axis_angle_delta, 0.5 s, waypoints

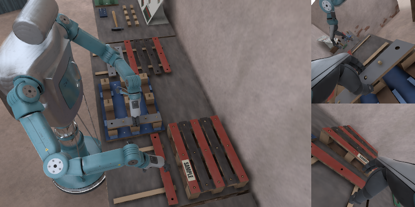R 580 -360 147, 0 0 -100, 98 20 0, 82, tips 15 -2 125, 21 95 126, 4 95 126. L 453 -66 105, 1 -1 -100, -29 96 -1, 45, tips 15 -14 125, 21 -74 126, 4 -74 126. Base. Camera 557 -851 1245, 0 63 -78, 100 6 5

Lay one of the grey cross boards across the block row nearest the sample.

right gripper: 8.2; thumb: 0.0 0.0 0.0; index: 0.0 0.0 0.0; middle: 0.0 0.0 0.0
left position: 0.0 0.0 -1.3; gripper: 3.0; thumb: 0.0 -1.7 -0.2; index: 0.0 1.1 -0.2; middle: 0.0 0.6 -0.1
base: 0.0 0.0 0.0
